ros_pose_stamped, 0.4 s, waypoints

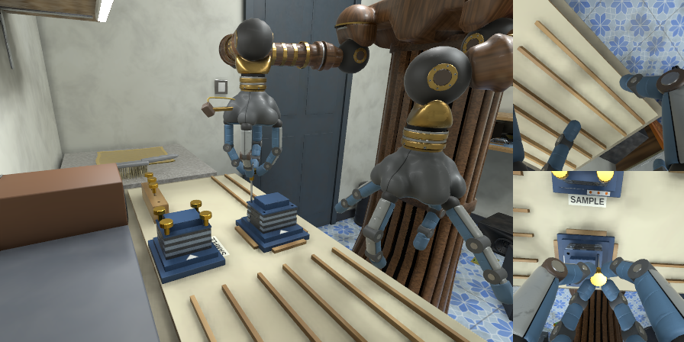R 665 85 185, -1 -1 -100, -62 -79 2, 19, tips 0 -18 179, 19 0 179, -1 20 179, -20 0 179. L 531 409 115, 0 0 -100, -100 -6 0, 88, tips 0 54 179, 146 0 158, 0 -54 179, -146 0 157. Camera 951 688 391, -42 -85 -31, -90 44 2
right_pose: {position: {x: 0.6652, y: 0.0848, z: 0.1847}, orientation: {x: 0.945, y: -0.326, z: -0.001, w: 0.008}}
right_gripper: {position: 0.0192}
right_thumb: {thumb_x: 0.0000, thumb_y: -0.0185, thumb_z: 0.1786}
right_index: {index_x: 0.0186, index_y: 0.0002, index_z: 0.1791}
right_middle: {middle_x: -0.0005, middle_y: 0.0204, middle_z: 0.1785}
right_ring: {ring_x: -0.0202, ring_y: 0.0001, ring_z: 0.1786}
left_pose: {position: {x: 0.5308, y: 0.4088, z: 0.1145}, orientation: {x: 0.727, y: -0.686, z: 0.002, w: 0.002}}
left_gripper: {position: 0.0883}
left_thumb: {thumb_x: 0.0000, thumb_y: 0.0539, thumb_z: 0.1786}
left_index: {index_x: 0.1459, index_y: 0.0001, index_z: 0.1575}
left_middle: {middle_x: 0.0002, middle_y: -0.0540, middle_z: 0.1786}
left_ring: {ring_x: -0.1457, ring_y: 0.0001, ring_z: 0.1572}

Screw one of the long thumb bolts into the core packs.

right_pose: {position: {x: 0.6654, y: 0.0845, z: 0.1787}, orientation: {x: 0.945, y: -0.327, z: 0.000, w: 0.008}}
right_gripper: {position: 0.0043}
right_thumb: {thumb_x: 0.0000, thumb_y: -0.0069, thumb_z: 0.1720}
right_index: {index_x: 0.0011, index_y: 0.0000, index_z: 0.1690}
right_middle: {middle_x: -0.0003, middle_y: 0.0036, middle_z: 0.1690}
right_ring: {ring_x: -0.0029, ring_y: 0.0002, ring_z: 0.1692}
left_pose: {position: {x: 0.5316, y: 0.4082, z: 0.1148}, orientation: {x: 0.727, y: -0.686, z: 0.002, w: 0.003}}
left_gripper: {position: 0.0881}
left_thumb: {thumb_x: 0.0000, thumb_y: 0.0536, thumb_z: 0.1787}
left_index: {index_x: 0.1464, index_y: 0.0001, index_z: 0.1571}
left_middle: {middle_x: 0.0002, middle_y: -0.0536, middle_z: 0.1788}
left_ring: {ring_x: -0.1455, ring_y: 0.0001, ring_z: 0.1579}
